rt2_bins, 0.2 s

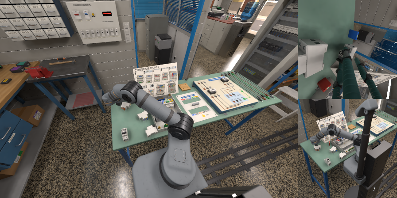R 710 120 74, 66 -44 -61, 74 55 40, 53. Base. Camera 17 145 734, 65 -21 -74, -30 -95 0

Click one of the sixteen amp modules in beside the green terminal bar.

0 113 128 141 134 129 127 177 128 128 128
